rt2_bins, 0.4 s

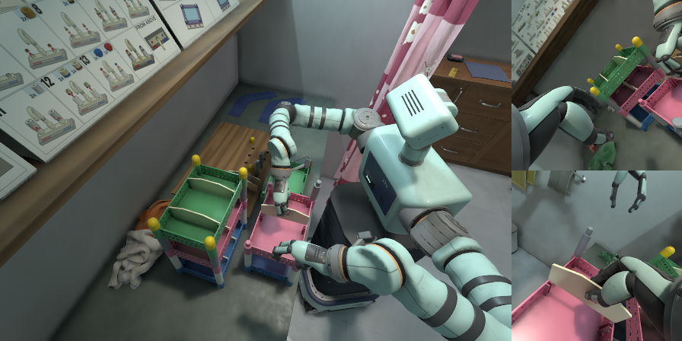R 443 62 266, -20 18 -96, 45 89 7, 0, tips 13 31 104, 21 42 106, 6 43 105. L 487 259 388, 27 -11 -96, -85 45 -29, 38, tips 12 -14 104, 20 -65 105, 6 -65 105. Base. Camera 604 448 935, -10 -64 -76, -99 12 3

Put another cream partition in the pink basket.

0 128 129 126 128 128 128 255 128 128 128 128 128 128 128 128 128 128 128 128 128 128 128 133 128 128 128 128 128 128 128 128 128 128 128 128
